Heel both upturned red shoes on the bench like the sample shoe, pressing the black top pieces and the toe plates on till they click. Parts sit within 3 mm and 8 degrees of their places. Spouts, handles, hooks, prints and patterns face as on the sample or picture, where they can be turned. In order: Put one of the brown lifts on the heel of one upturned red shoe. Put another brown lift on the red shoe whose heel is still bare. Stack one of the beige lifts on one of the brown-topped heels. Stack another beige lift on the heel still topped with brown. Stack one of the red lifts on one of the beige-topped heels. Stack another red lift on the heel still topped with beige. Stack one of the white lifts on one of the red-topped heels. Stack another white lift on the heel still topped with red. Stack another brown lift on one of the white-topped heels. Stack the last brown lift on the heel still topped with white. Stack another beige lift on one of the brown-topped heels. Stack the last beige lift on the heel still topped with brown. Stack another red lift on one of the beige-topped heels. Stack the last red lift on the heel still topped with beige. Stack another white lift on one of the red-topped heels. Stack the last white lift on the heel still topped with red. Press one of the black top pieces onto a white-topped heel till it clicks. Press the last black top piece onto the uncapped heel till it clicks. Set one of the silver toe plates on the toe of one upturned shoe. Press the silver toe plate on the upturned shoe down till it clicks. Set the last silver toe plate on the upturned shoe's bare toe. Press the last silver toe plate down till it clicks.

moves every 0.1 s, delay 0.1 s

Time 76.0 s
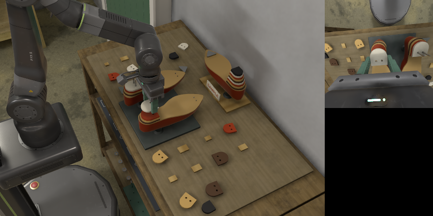C550 R493725443500600500454500589049e417614448

R499502500
hold
hold
R499502501
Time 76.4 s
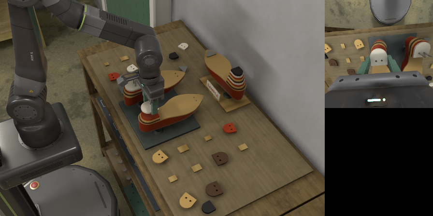C550 R493726443500600500454500589049e417614448

R500507501
R500512500
R499515500
R499514500
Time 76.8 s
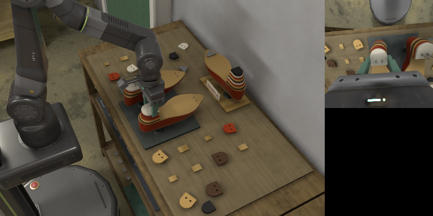C550 R493730443500600500454500589049e419615449

R499509500
R499504500499500500511
R499501500
R499500500500500500500
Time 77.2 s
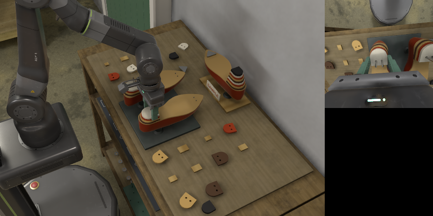C550 R493734443500600500454500589049e422616449

hold
hold
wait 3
R499497501
R499488501
